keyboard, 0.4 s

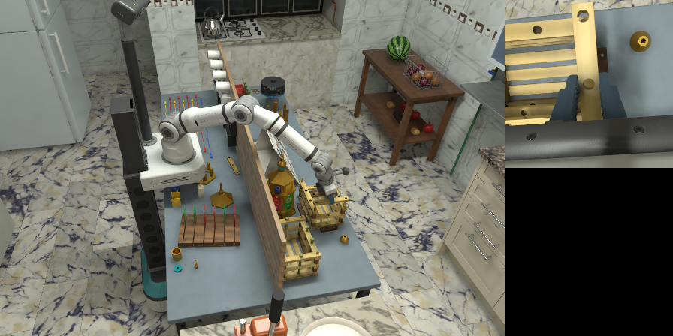R 348 1195 1222, 30 95 6, 19 0 -98, 21. Base. Camera 1369, 0 64 77, 100 0 0

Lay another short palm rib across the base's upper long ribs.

> f5 x9
